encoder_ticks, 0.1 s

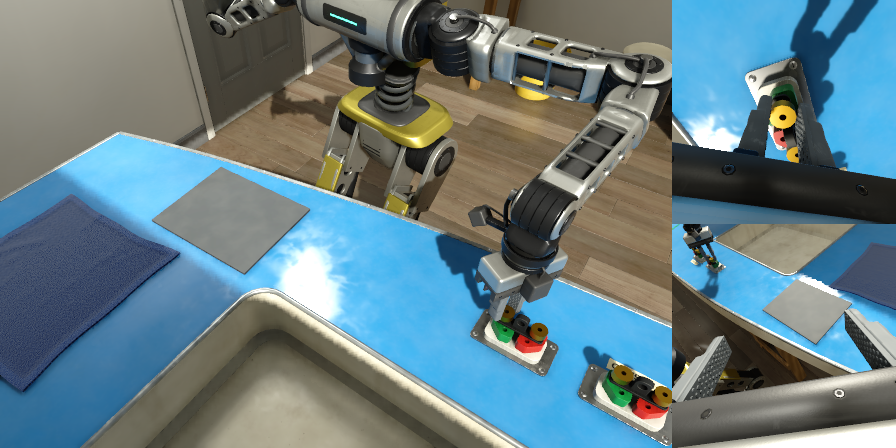R joints 8 58 58 138 -51 92 -3, 250 -246 323, 46 77 -44, 86 -50 2, 110. L joints 68 99 -75 99 -88 83 -113, 312 540 61, 0 0 -100, -92 39 0, 24. Torso joints 394. Base. Camera 784 671 688, -48 -51 -72, -71 70 -3
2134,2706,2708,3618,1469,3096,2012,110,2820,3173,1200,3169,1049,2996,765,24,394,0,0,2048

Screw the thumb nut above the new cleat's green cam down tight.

2134,2706,2708,3618,1469,3097,2012,110,2809,3174,1209,3171,1050,2993,715,39,394,0,0,2048
